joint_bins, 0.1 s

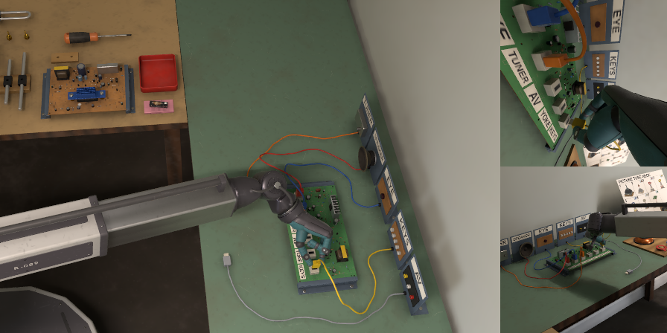R joints 6 81 266 -56 -59 19, 839 -243 64, -26 -68 -69, 94 -35 -1, 0, tips 17 33 122, 16 62 122, 7 33 71, -8 29 64, -17 31 57. Torso joints 552. Base. Camera 333 -633 1396, 31 44 -84, 88 -48 7

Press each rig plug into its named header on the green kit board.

128 128 128 128 128 128 2 128 128 128 128 128 128 128 128 128 128 128 128 128 128 128 128 128 128 128
